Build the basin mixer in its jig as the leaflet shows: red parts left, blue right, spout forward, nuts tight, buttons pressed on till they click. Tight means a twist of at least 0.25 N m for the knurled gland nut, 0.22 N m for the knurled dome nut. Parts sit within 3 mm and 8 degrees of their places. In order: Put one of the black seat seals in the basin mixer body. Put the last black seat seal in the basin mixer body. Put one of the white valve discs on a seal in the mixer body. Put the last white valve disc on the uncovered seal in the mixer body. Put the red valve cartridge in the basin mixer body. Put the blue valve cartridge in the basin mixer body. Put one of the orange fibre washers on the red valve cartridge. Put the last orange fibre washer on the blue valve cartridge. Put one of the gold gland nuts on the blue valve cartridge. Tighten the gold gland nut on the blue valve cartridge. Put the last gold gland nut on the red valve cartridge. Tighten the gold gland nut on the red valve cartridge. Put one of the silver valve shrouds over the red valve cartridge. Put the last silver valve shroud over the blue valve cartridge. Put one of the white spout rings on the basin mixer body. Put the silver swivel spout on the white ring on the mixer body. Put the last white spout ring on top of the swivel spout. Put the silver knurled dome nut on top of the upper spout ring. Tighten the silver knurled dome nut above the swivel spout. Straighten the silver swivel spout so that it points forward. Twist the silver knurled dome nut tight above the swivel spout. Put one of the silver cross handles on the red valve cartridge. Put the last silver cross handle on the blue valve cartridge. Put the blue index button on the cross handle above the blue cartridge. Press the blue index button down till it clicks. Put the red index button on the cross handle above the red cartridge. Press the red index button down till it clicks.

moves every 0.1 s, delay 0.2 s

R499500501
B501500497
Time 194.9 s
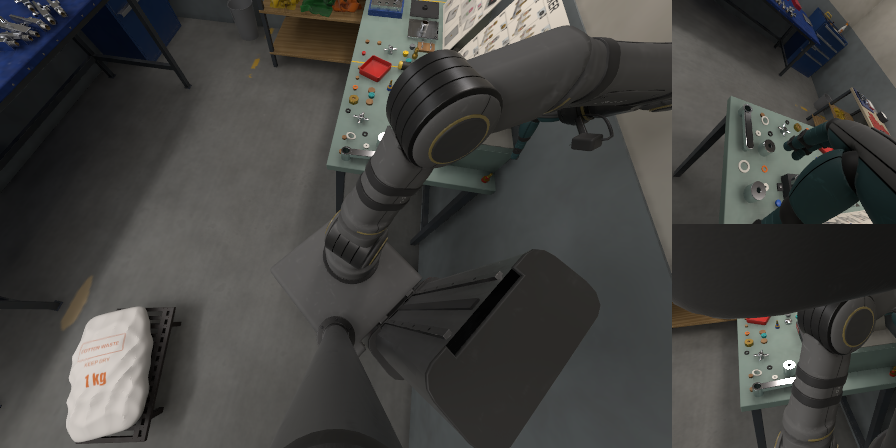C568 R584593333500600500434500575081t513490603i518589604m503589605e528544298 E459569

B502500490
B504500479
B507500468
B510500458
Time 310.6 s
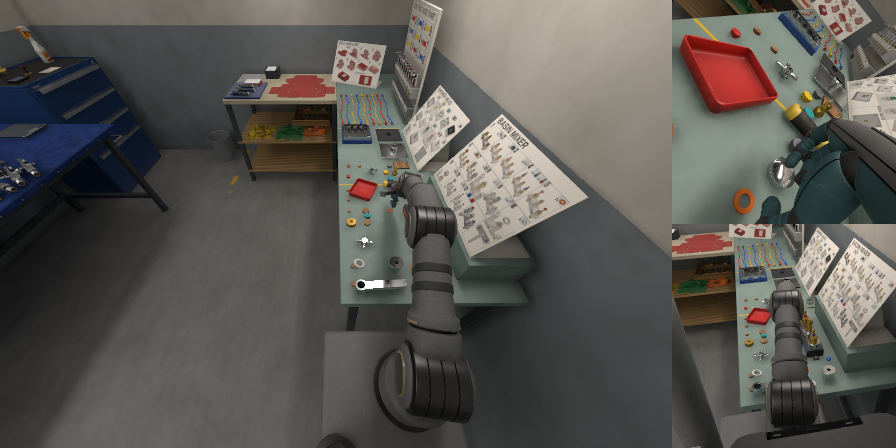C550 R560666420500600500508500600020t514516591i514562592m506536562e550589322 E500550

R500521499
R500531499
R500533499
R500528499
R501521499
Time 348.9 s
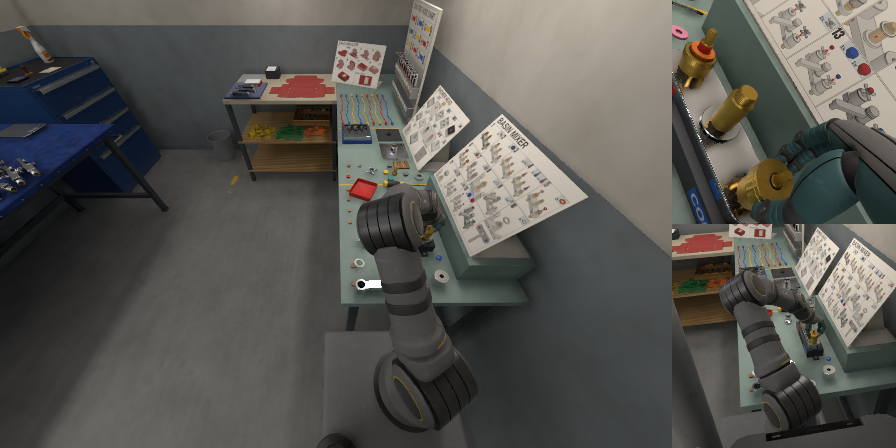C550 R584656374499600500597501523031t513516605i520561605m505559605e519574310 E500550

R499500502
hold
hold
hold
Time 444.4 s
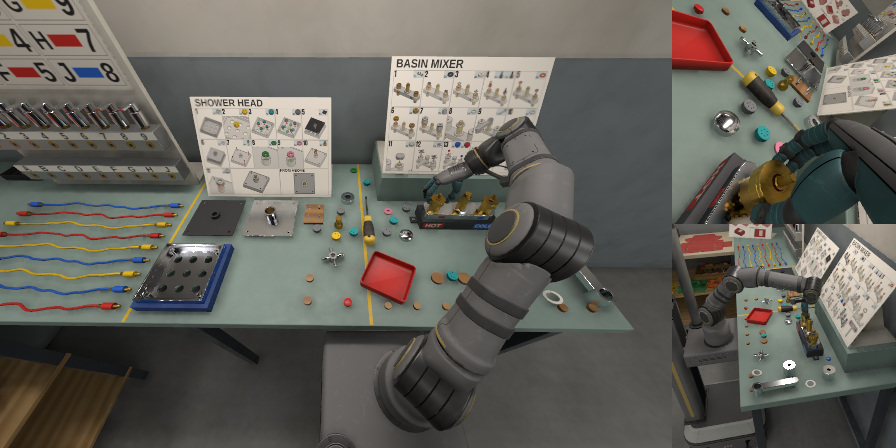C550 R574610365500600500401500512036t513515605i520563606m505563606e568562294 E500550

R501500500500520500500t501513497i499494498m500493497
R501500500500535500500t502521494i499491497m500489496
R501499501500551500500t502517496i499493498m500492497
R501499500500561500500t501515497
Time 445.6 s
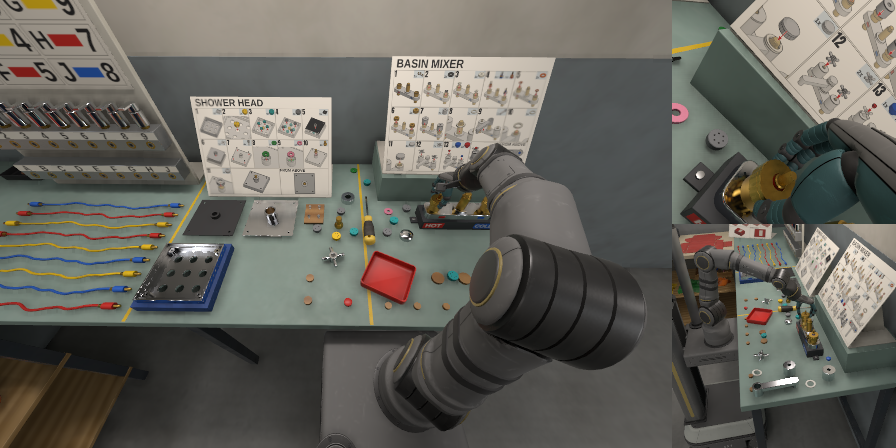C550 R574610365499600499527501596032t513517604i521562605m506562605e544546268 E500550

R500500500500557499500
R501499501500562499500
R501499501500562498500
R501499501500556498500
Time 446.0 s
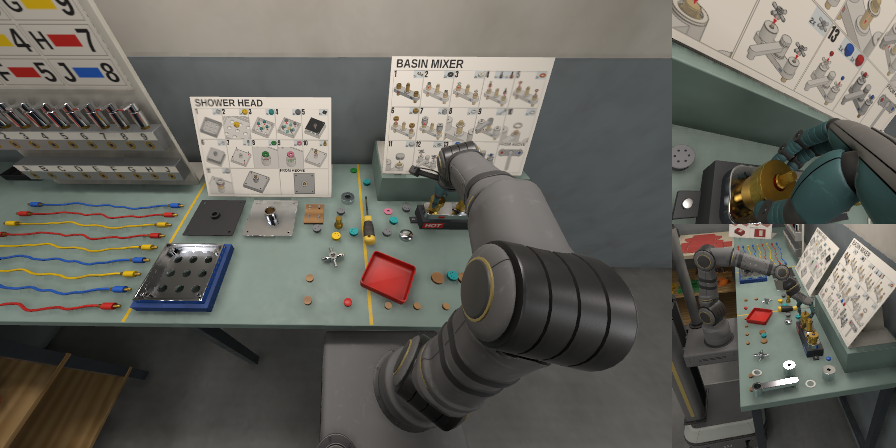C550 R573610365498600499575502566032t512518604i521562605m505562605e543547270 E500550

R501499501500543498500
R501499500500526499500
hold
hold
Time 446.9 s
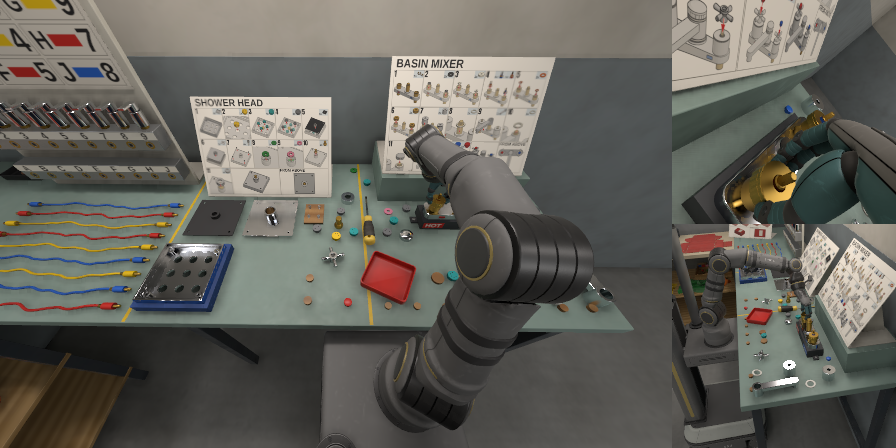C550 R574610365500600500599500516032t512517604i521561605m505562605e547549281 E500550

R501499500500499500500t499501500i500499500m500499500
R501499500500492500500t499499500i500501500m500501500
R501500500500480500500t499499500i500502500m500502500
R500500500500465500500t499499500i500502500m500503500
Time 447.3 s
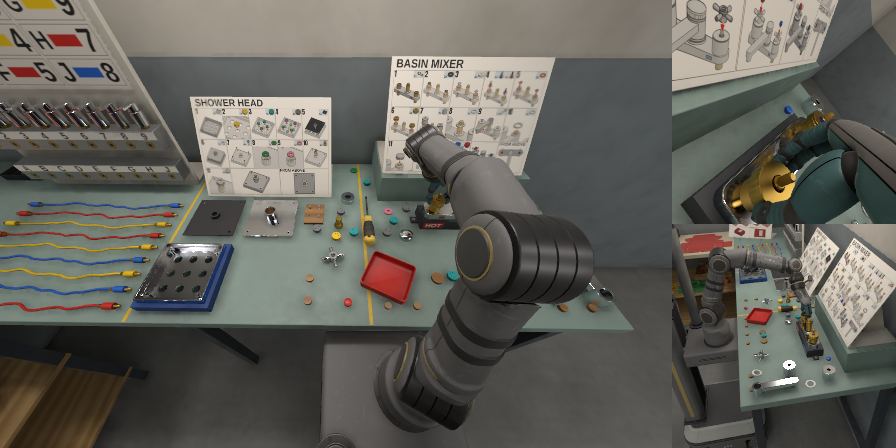C550 R574610365500600500598500518035t512514605i521562606m505562606e547549280 E500550

R500500500500450501500t499499500i500503500m500503500
R500500500500441501500t500496500i500505500m500504500
R501499500500440500500t501497500
R502499501501443500500t501498500i499502500
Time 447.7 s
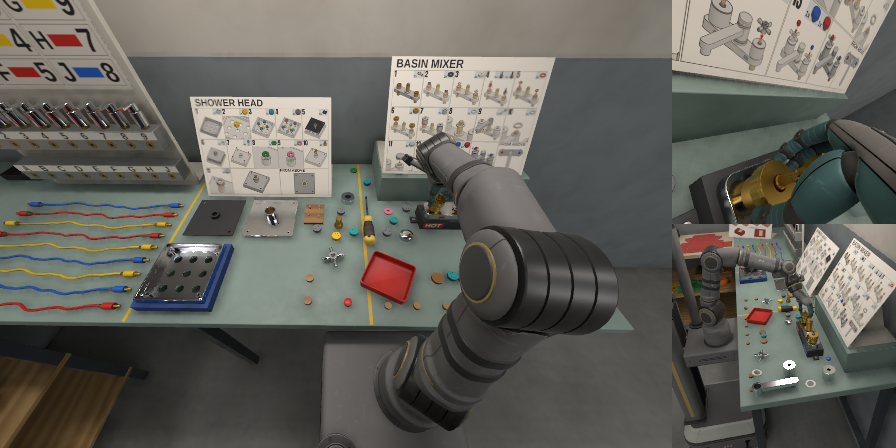C550 R573611365499600499579501562040t512513605i521565606m505566606e544547271 E500550

R502499501501445500500
R503499501502446500500
R502498502502444500500t500501500
R501499502502439501500
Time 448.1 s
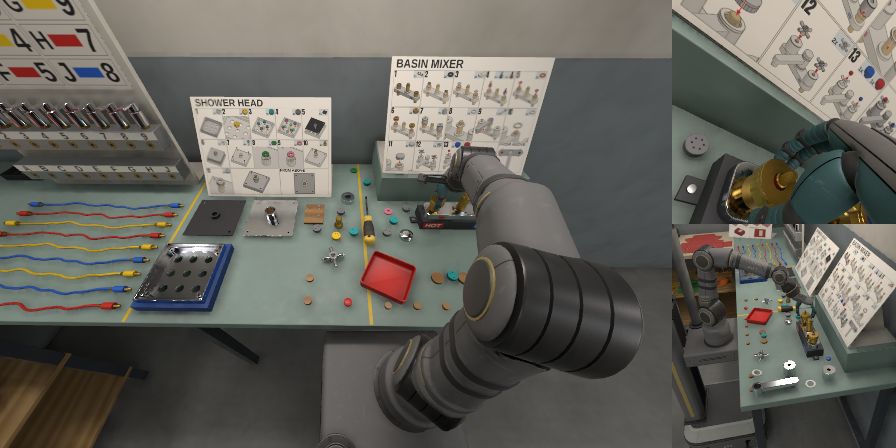C550 R574611365500600498525502597044t513511605i520567606m505568606e544546268 E500550

R500499503501434501500
R499499503501431501500e540514535
R500499502501430501500
R500499501501430502500
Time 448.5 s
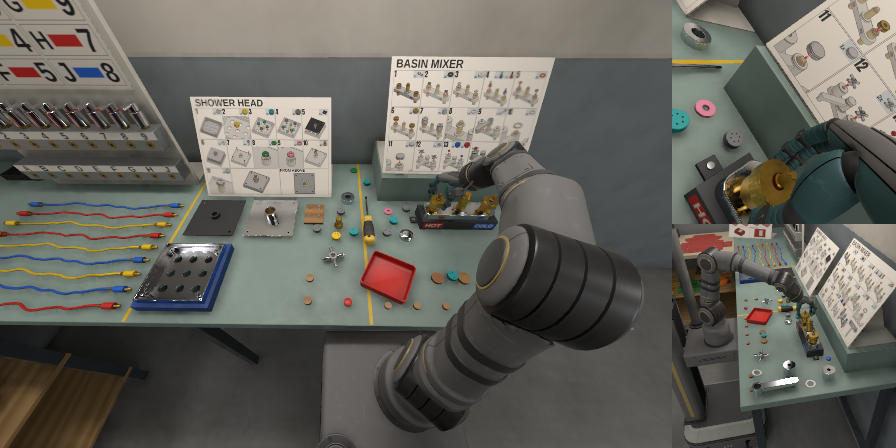C550 R574610366501600499447502585043t513512605i520567606m505568606e552549276 E500550

R500500500500433502500
R500500500500442502500
R500501500499455501500
R500500500499473501500
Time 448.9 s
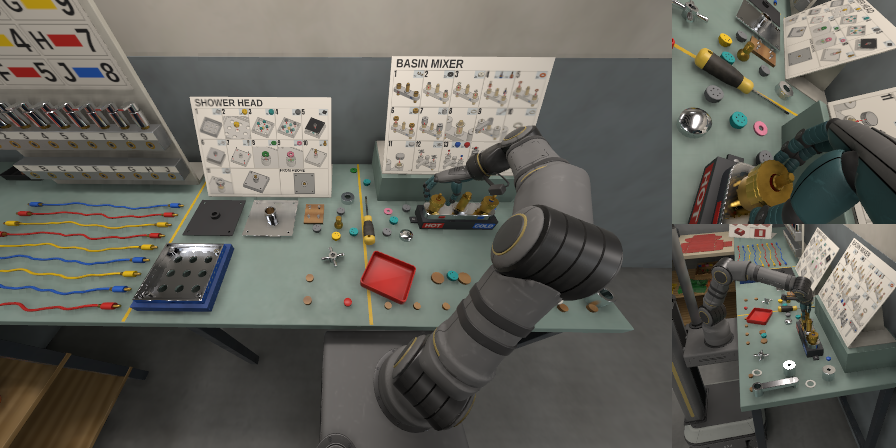C550 R574610366501600500406500534043t513512605i520567606m505568606e565557289 E500550

hold
R500500500
R500500500
hold
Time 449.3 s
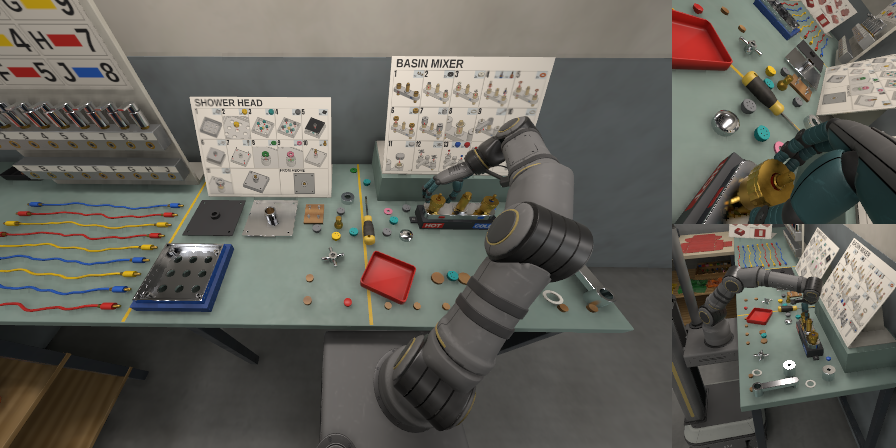C550 R574610366500600500401500511043t513512605i520567606m505568606e568562295 E500550

Rt500502500i500498500m500498500
R500500500500501500500t500505500i500495500m500494500
R500500500500502500500i500495500
R500500500500503500500t500505500i500494500m500494500
R500500500500504500500t500500499i500499500m500494500
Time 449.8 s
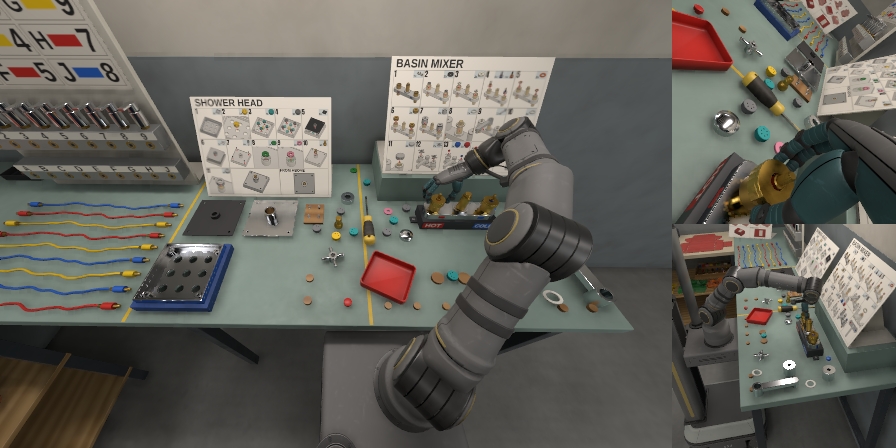C550 R574610365500600500401500512036t513515605i520564606m505563606e568562295 E500550

R501500500500513500500t500506499i500496499m500497499
R501500500500525499500t501516496i499493498m500494497
R501499500500542499500t502524494i499489498m499490496
R500499500500555500500t503523494i499489498
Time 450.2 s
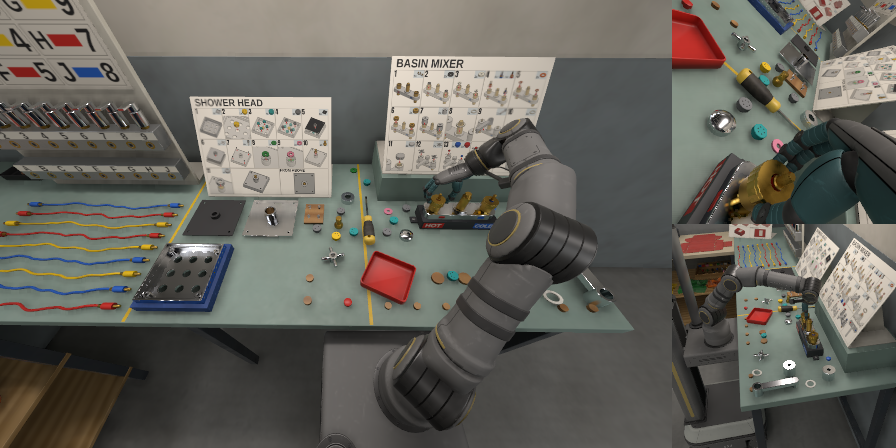C550 R574610365500600499403500524033t512516604i520562605m506561605e567560292 E500550

R500499500501564500500t503523494i499488498m500489497
R500499499501567500500i498488497
R500499499500568500500t504524493
R500499499500568500500
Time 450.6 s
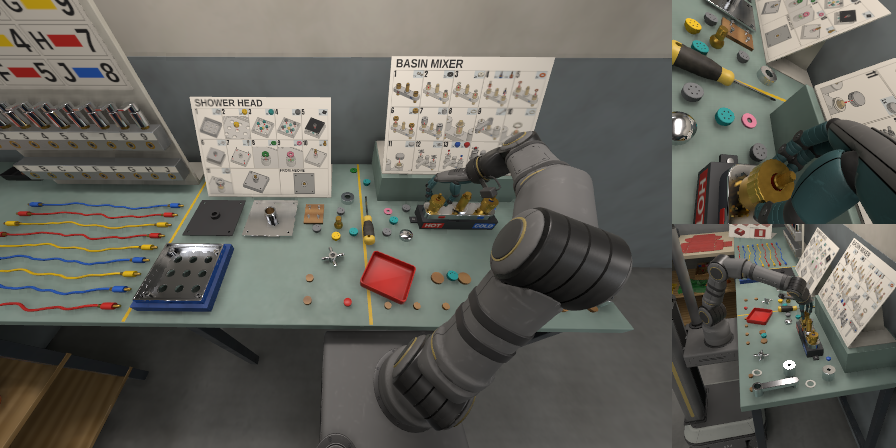C550 R574610366500600500439500579031t511517604i521561605m506560605e556550279 E500550

R500499499500565500500
R499499500501561499500
R499500500501557499500
R498500501500555499500
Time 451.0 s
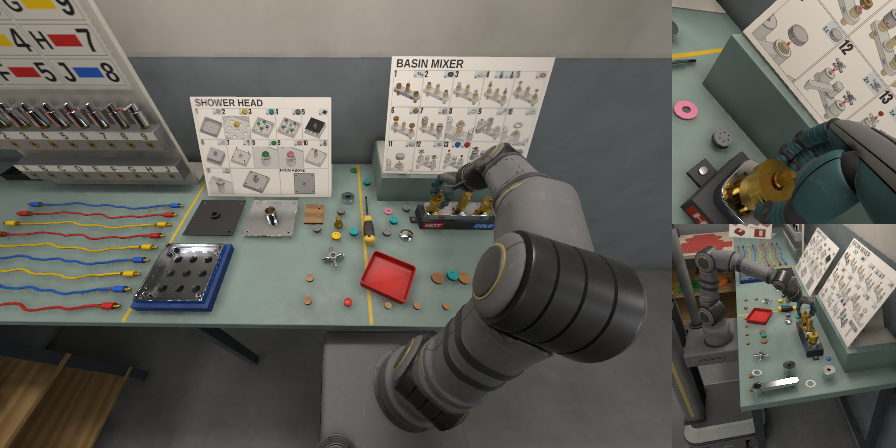C550 R574610365499600499511501599031t512518604i520562605m506560605e545547269 E500550

R498500501500554500500t505522494m499489496
R499499501500558499500
R499499502500562499500
R500499502500560498500
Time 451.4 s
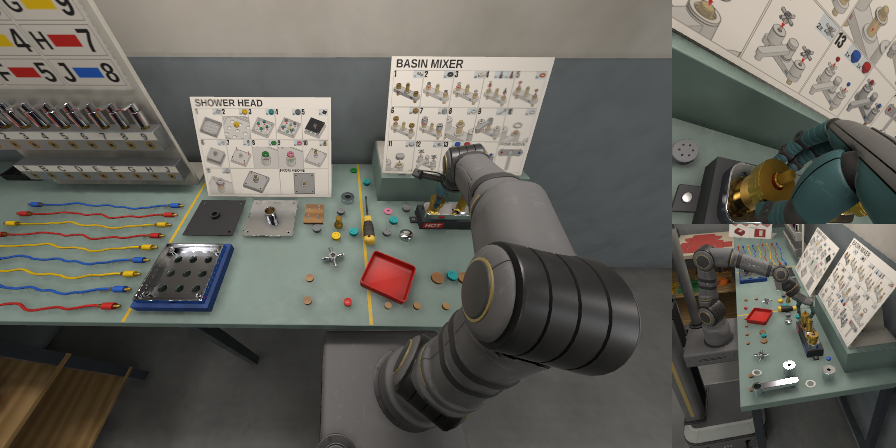C550 R574611365498600499567502574031t512518604i520562605m505560605e543546269 E500550

R500499502500553498500
R500499502500536498500
hold
R500499501500507499500
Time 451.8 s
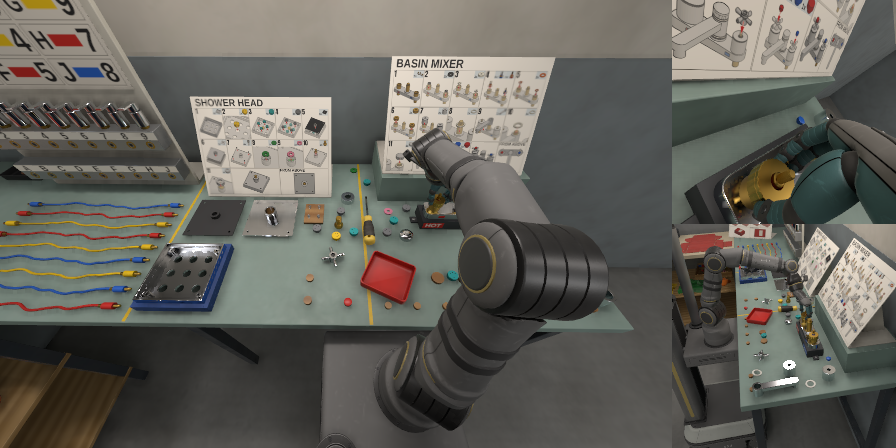C550 R574611365499600500598501522031t513517604i520562605m505560605e547549279 E500550

hold
hold
hold
R501499502t502514497i499492499m500494498
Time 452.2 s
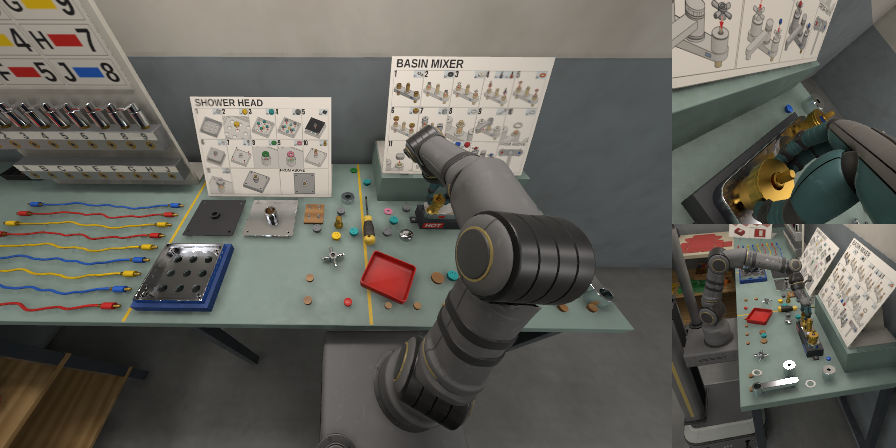C550 R574611365500600501599500516031t513517604i520562605m505560605e547549281 E500550

R501499502499496500500t500502500i500499500m500499500
R501499502500485500500t500499500i500501500m500501500
R501499501500471500500t500499500i500502500m500502500
R500500501500455500500t500499500i500502500m500502500
R500500500499443500500t500498500i500503500m500502500
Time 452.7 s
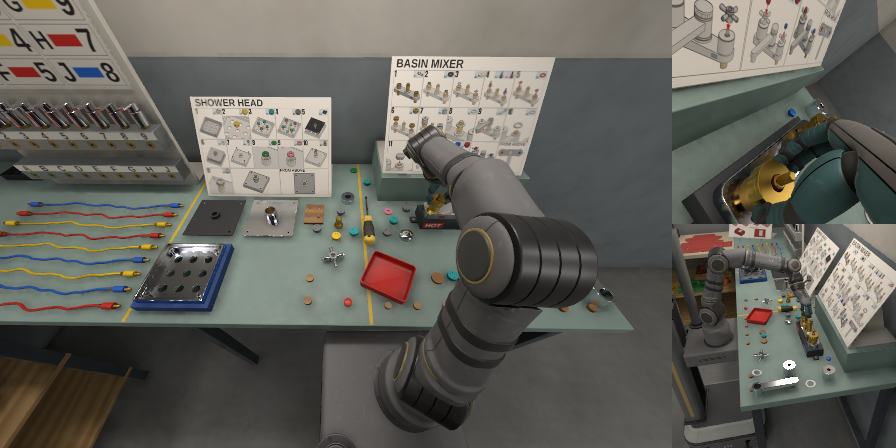C550 R574610365500600500596500529035t513515605i520563605m504562605e546548278 E500550

R500500500500440500500t500495500i500505500m500505500
R502499500501442500500t500496500i500503500m501505500
R502498501501446500500t500498500i500501500m501503500
R503498501501447500500
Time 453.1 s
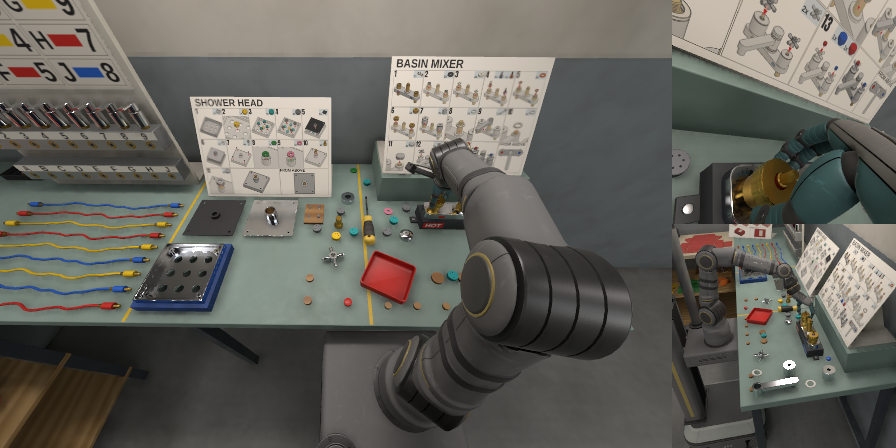C550 R573611365499600499559502581044t513511605i520568605m505567605e543546268 E500550

R502498502501447500500t500501500
R501499502501442501500
R500499502501437501500
R500499502501433501500
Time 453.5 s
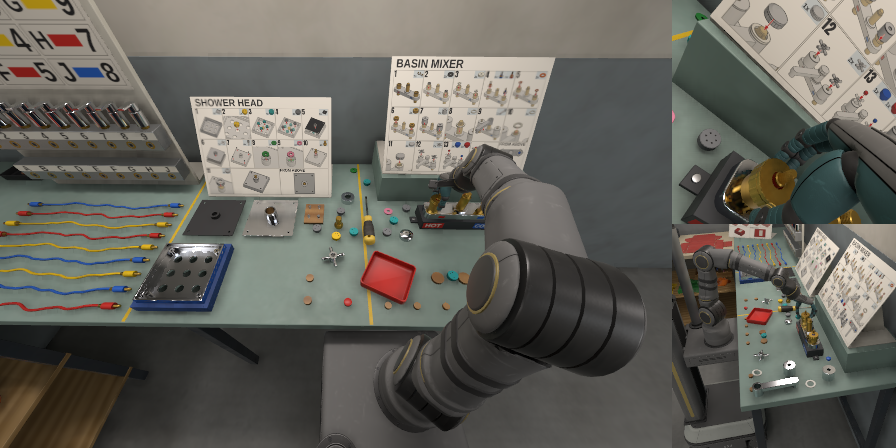C550 R574610365501600498502502600044t513511605i520567605m505568605e546547270 E500550

R500499502501431502500e543517536
R500500501501430502500
R500500500500430502500
R500500500500437502500
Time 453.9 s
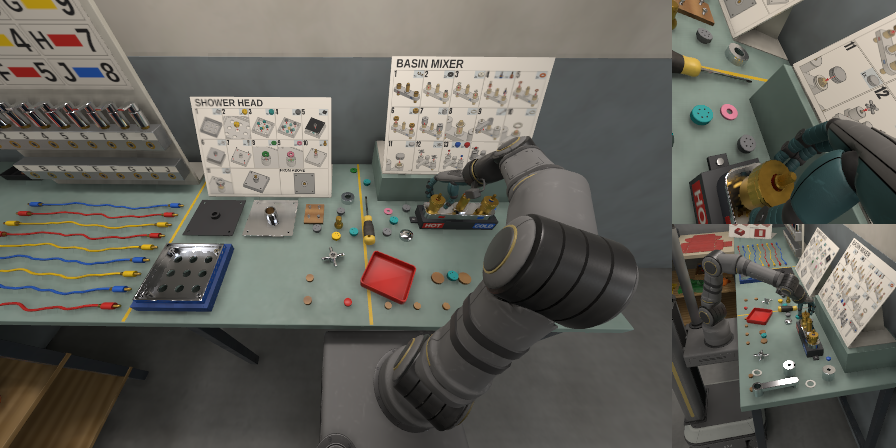C550 R574610366501600499431501573044t513511605i520567605m505568605e558551281 E500550

R500500500499447501500
R500501500499464501500
hold
hold
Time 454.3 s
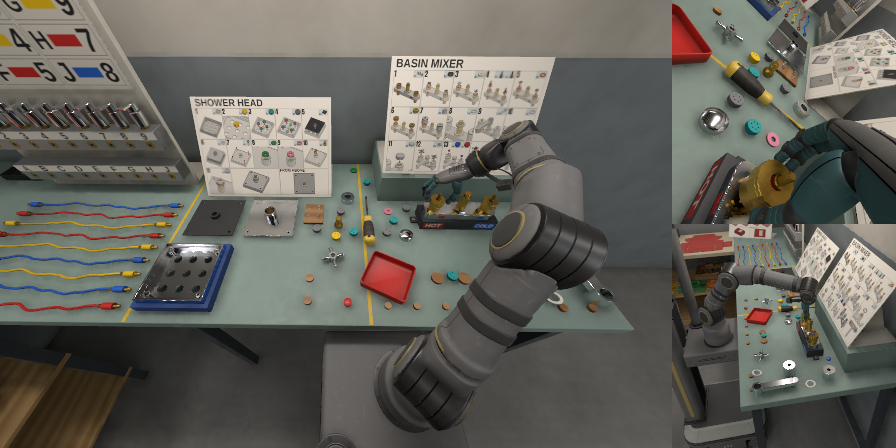C550 R574610366500600500401500517044t513511605i520567605m505568605e568561293 E500550

hold
R500499500
R500499500500500500500
Rt500505500i500496500m500495500
R500500500500501500500i500495500
R500500500500502500500t500505500i500495500m500495500
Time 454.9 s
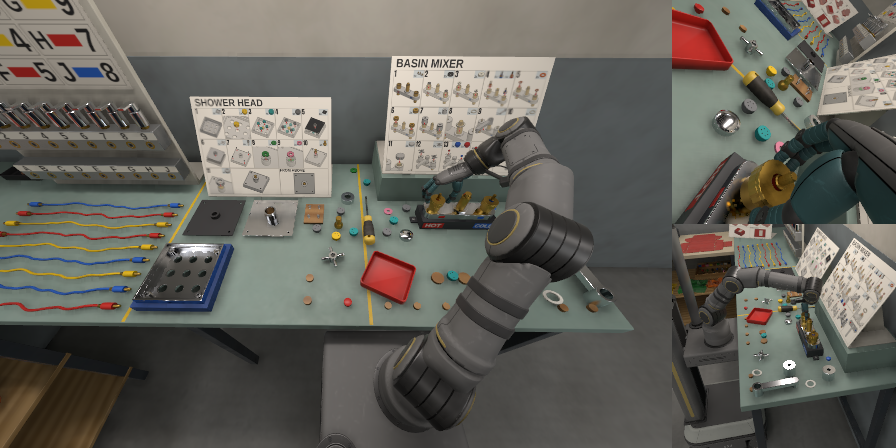C550 R574610366500600500401500511043t513511605i520567605m505567605e568562295 E500550

R500500500500503500500t500505500i500495500m500495500
R501500500500508500500t500502500i500498500m500499500
R501500500500519500500t501511498i499495499m500495498
R501500500500533500500t502520495i499491498m500491497
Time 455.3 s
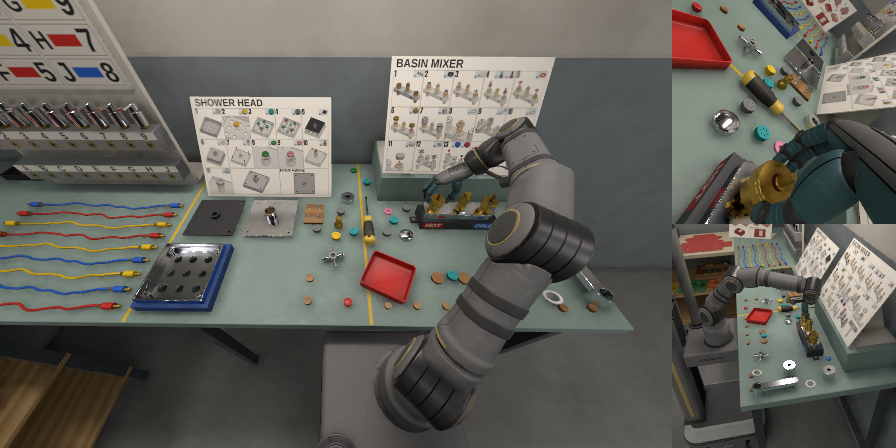C550 R574610365500600500401500513035t513515605i520563606m505562606e568561294 E500550

R501500500500549500500t502523493i499489497m500489496
R501500500500560500500t502522494
R501499500500566500500t502523493i498487497m499487496
R501499500500568500500
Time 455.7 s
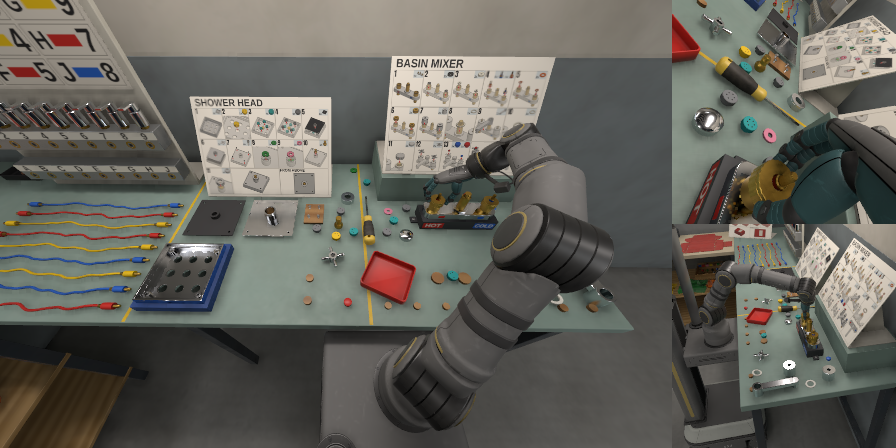C550 R574610366500600499414500550032t513517604i520562605m506562605e561554284 E500550

R501499500500569499500
R501499500501567499500
R501499500501562499500
R501500500501557500500
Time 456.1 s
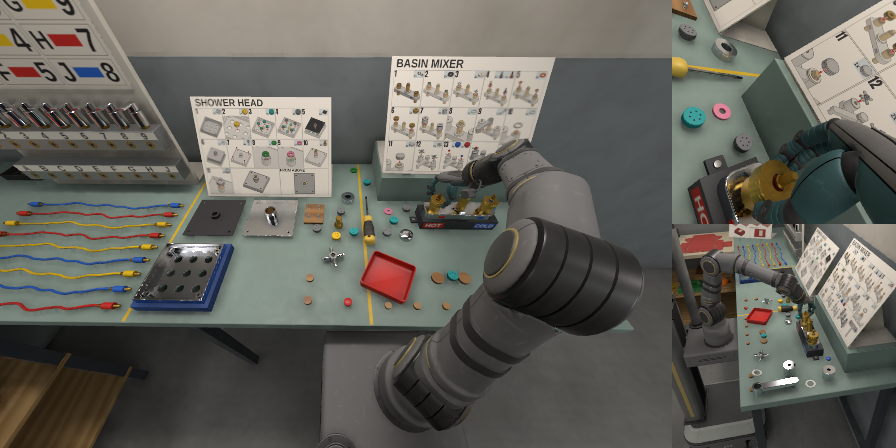C550 R574611365500600498474502597032t513517604i520562605m505562605e548547272 E500550

R500500500501554500500
R500500500500554500500
R500500500500556499500
R501499501500561499500
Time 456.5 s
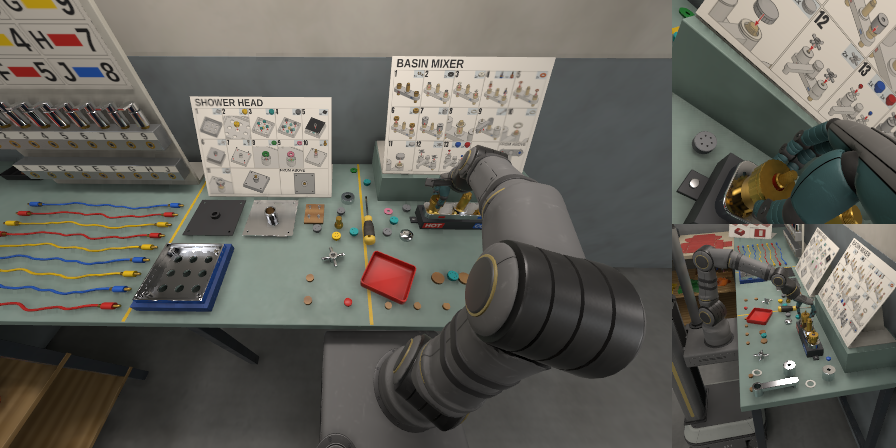C550 R574611365499600499539501592032t513518604i520562605m505562605e543546268 E500550

R501499501500562498500
R501499501501557498500
R501499501500547498500
R501499500500530499500
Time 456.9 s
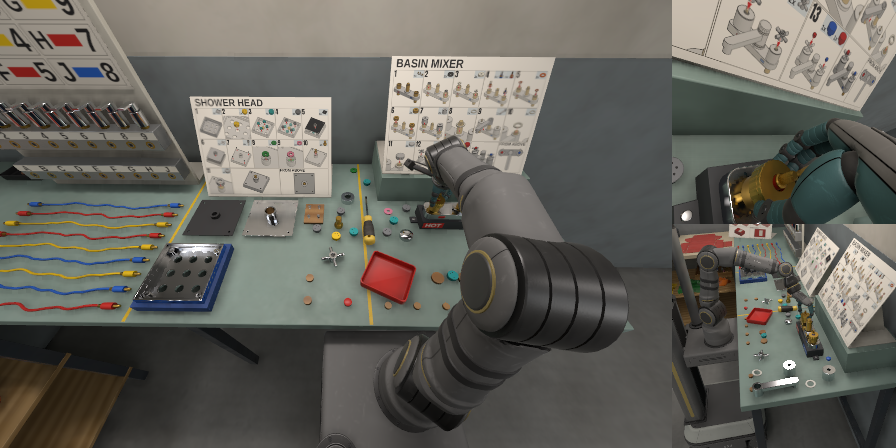C550 R574611365499600500588501547032t513517604i520562605m505562605e546548275 E500550

hold
R501499500
hold
hold
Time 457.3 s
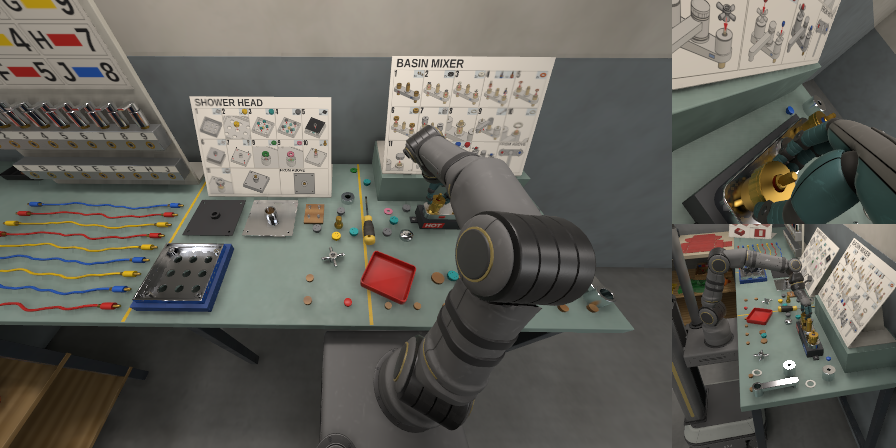C550 R574611365500600500599500516032t512517604i520561605m505561605e547549281 E500550

R501499500500499500500t501516497i499492499m500493498
R501499500500496500500t500504500i500498500m500498500
R501499500500485500500t500499500i500501500m500501500
R501500500500471500500t500499500i500502500m500502500
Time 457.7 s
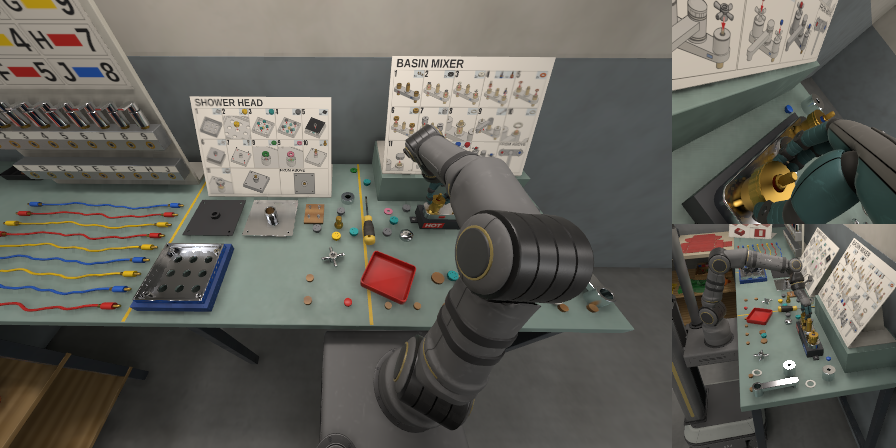C550 R574610365500600500599500516033t512516605i520561605m505561605e547549281 E500550

R500500500500455500500t500499500i500502500m500502500
R500500500499443501500t499499500i500503500m500503500
R501500500500440501500t499496500i500504500m500504500
R502499500501442500500t500497500i500504500
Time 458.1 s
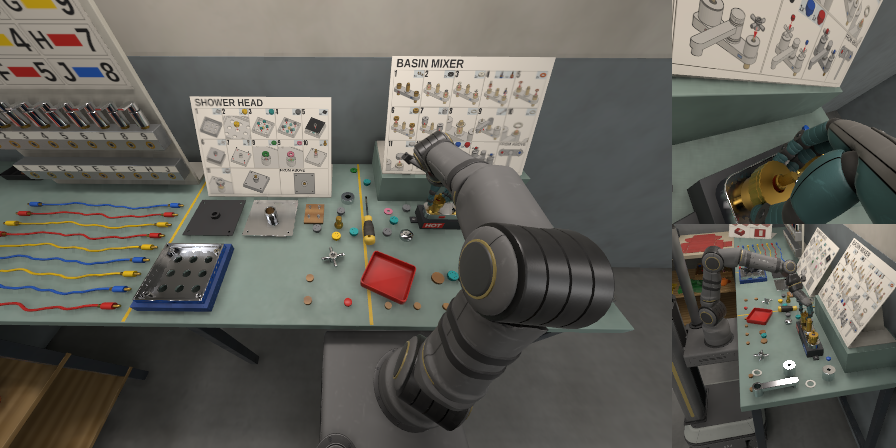C550 R573611365499600499583501556038t513513605i520564605m505564605e544547272 E500550

R502499501502445500500t500498500
R502498501502447500500i500501500
R502498502502446500500
R502498502501442500500t500501500
